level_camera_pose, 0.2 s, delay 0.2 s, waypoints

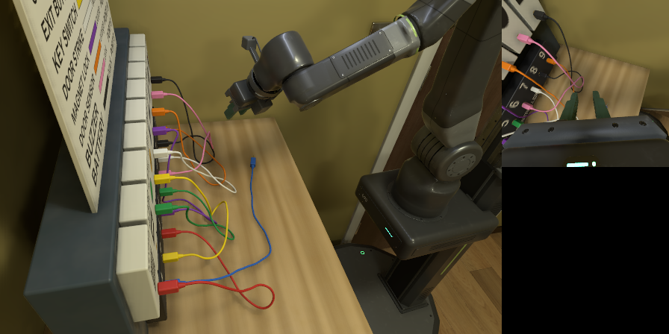R -4 470 693, -40 82 41, 78 6 63, 28. Camera 643, 5 68 73, 100 -7 0
R499617423460582541578506563028

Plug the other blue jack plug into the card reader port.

R512635416486582555599510511028
